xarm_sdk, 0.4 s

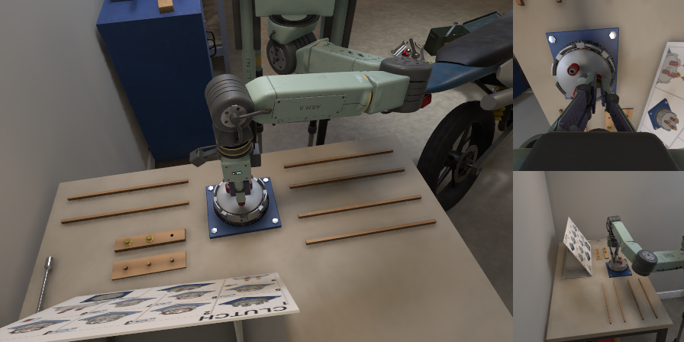R 660 -111 99, 0 0 -100, 99 16 0, 6. Base. Camera 1059 -28 661, -63 -7 -77, -7 100 -4
arm.set_servo_cartesian([659.9, -110.9, 99.0, 179.9, 0.2, 99.3])
arm.set_gripper_position(43)
base.move(0.0, 0.0, 0.0)

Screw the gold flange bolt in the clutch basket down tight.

arm.set_servo_cartesian([659.3, -110.3, 89.0, 180.0, -0.1, 95.9])
arm.set_gripper_position(2)
base.move(-0.2, 0.1, 0.0)
